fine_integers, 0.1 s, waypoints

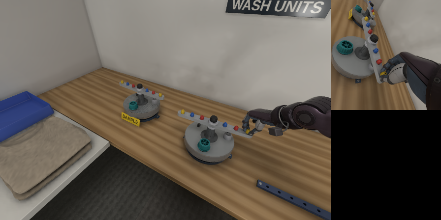R 580 -21 155, 6 5 -100, 64 76 8, 5, tips 11 31 105, 19 49 105, 4 50 105, -8 36 47, -19 35 43. Base. Camera 125 43 539, 66 40 -63, 52 -85 0
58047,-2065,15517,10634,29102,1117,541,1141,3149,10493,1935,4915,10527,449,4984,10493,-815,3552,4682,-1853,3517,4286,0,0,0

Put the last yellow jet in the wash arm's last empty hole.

56515,-2233,15835,10645,29189,968,0,1415,5077,9765,1746,3786,10073,454,4258,10168,-823,3522,4699,-1800,3427,4379,11,10,1
